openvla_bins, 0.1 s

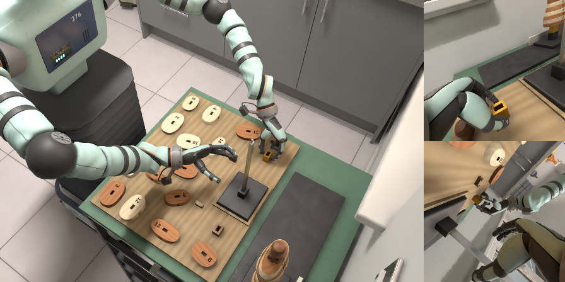R 35 70 986, 83 49 -25, 55 -70 46, 68, tips 13 -1 105, 18 79 106, 4 79 105. L 170 39 1126, -25 82 51, -83 -45 32, 17, tips 13 -19 104, 13 -60 105, 5 -36 62. Base. Camera 983, -1 -57 -82

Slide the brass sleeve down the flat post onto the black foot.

126 131 126 139 124 135 215 128 128 128 128 128 128 128 128 128 128 128 128 128 128 128 53 128 128 128 128 128 128 128 128 128 128 128 128
